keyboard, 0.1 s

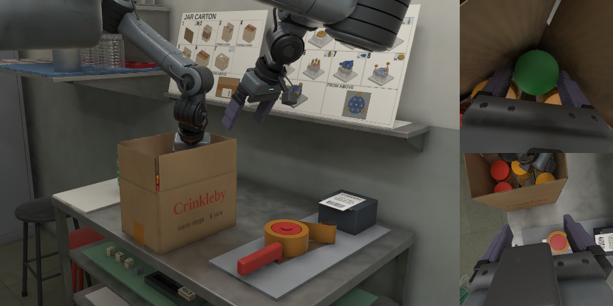R 35 195 1024, -37 85 38, 71 0 70, 94. L -100 383 1219, 0 91 42, 100 0 0, 79. Base. Camera 525, 0 26 97, 100 -1 0

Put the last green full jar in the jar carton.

L> r8
